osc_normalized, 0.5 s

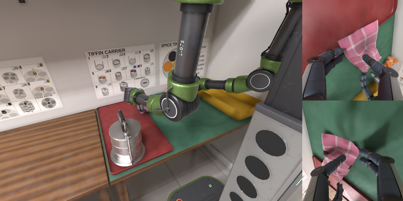R 547 -5 37, 33 33 -89, -76 -47 -45, 32, tips 0 -25 145, 12 24 147, -12 24 147. L 546 201 57, 31 -34 -89, 74 -51 45, 47, tips 0 33 145, 12 -31 147, -12 -31 146. Base. Camera -228 466 570, 80 -33 -50, -40 -92 -4

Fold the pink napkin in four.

[0.197, 0.067, 0.132, 0.001, -0.005, 0.000, 0.48, 0.000, 0.000, 0.000, 0.000, 0.000, 0.000, 0.000, 0.000, 0.000, 0.116, 0.034, 0.069, 0.136, 0.026, -0.449, 0.18, 0.000, 0.000, 0.000, 0.000, 0.000, 0.000, 0.000, 0.000, 0.000, 0.000, 0.000, 0.000]
